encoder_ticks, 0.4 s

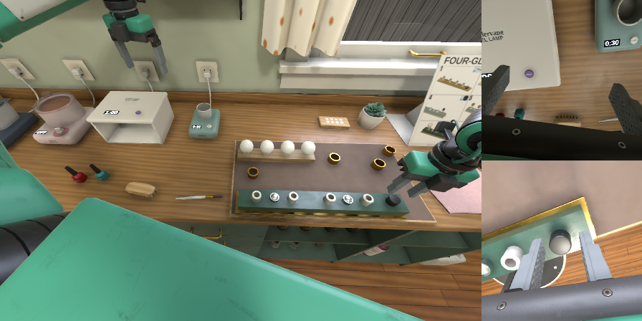R joints 86 65 -82 124 -90 94 53, 471 -301 955, 1 0 -100, 9 -100 0, 38. L joints 127 66 -111 93 105 -102 26, 555 468 1120, 0 0 -100, 0 -100 0, 110. Torso joints 585. Base. Camera 125 25 1369, 58 20 -79, 32 -95 0
3022,2790,1119,3454,1030,3121,2650,38,3488,2798,787,3105,3243,887,2343,110,585,0,0,2048

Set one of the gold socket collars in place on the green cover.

3039,2714,1131,3270,1030,3148,2302,54,3488,2798,787,3105,3243,886,2343,110,585,0,0,2048
